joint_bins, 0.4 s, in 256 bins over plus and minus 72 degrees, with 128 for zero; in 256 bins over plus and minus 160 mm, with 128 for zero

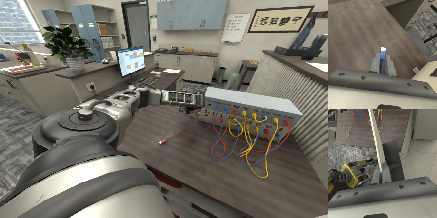R joints 131 65 -121 81 -41 88 -35, 453 -324 327, 4 58 -82, 77 -54 -35, 4. L joints 67 54 -81 78 34 -88 106, 529 494 79, 18 69 -70, 97 -24 0, 14. Torso joints 461. Base. Head 55 35. Camera 91 72 501, 47 67 -57, 82 -57 0

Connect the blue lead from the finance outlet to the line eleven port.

128 128 128 128 128 128 128 0 126 147 127 175 121 141 111 0 128 128 128 128 128 128
